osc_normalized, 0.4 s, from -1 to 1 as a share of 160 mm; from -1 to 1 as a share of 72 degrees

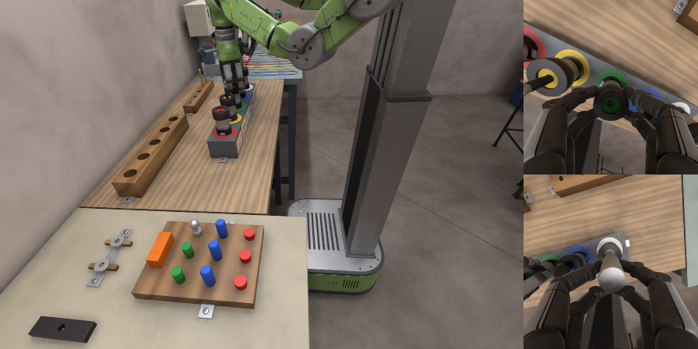R 370 -175 1055, 9 -5 -99, -26 -97 2, 17, tips 19 -16 146, 18 17 147, -18 7 143, -18 -4 143. L 393 -5 990, 0 0 -100, 39 -92 0, 33, tips 19 25 146, 18 -24 145, -18 -22 146, -18 23 146. Base. Camera 191 822 1304, 12 -76 -64, -99 -10 -7

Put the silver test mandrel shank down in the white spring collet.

[0.003, 0.005, -0.031, 0.000, 0.000, 0.000, 0.96, 0.000, 0.000, 0.000, 0.000, 0.000, 0.000, 0.000, 0.000, 0.000, 0.000, 0.000, 0.000, 0.000, 0.000, 0.000, 0.000, 0.000, 0.000, 0.71, 0.000, 0.000, 0.000, 0.000, 0.000, 0.000, 0.000, 0.000, 0.000, 0.000, 0.000, 0.000, 0.000, 0.000, 0.000]
